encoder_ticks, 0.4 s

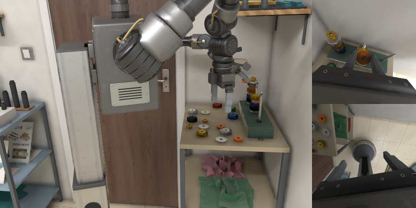R joints 134 0 -134 130 -32 12 -152, 376 -88 298, 0 0 -100, 0 -100 0, 110. L joints 71 52 -74 94 -42 -26 -82, 699 325 249, 71 -20 -67, -27 -96 0, 40. Torso joints 885. Base. Camera -36 -998 670, 18 92 -35, 98 -20 -4
3573,2051,527,3529,1680,2188,321,110,2850,2636,1202,3112,1568,1750,1111,40,885,0,0,2048

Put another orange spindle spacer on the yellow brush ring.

3572,2052,526,3528,1680,2188,321,110,2857,2625,1203,3093,1564,1757,1106,31,885,0,0,2048
